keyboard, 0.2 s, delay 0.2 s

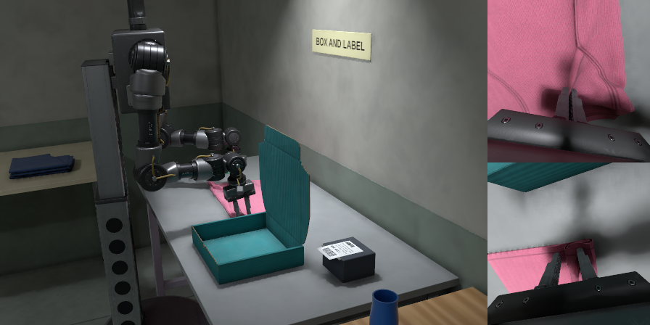R -33 761 1747, 13 99 5, -93 14 -35, 32. L -74 752 2067, -1 100 -7, -99 0 14, 4. Base. Camera 781, -1 30 95, 100 4 0

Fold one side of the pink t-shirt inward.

L> a8 r9 s4 k1 q2 l1 x4
